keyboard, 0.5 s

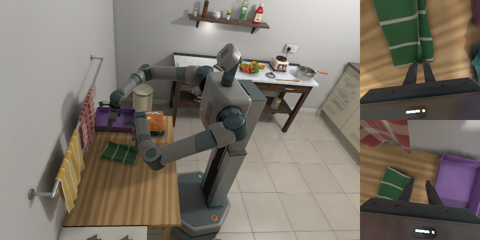R -326 1122 1162, -24 97 -3, -12 0 99, 40. L -121 1206 1069, -2 99 -11, 17 11 98, 19. Base. Camera 1238, 9 65 76, 99 -13 0

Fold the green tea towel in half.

L> d2 r1 w10
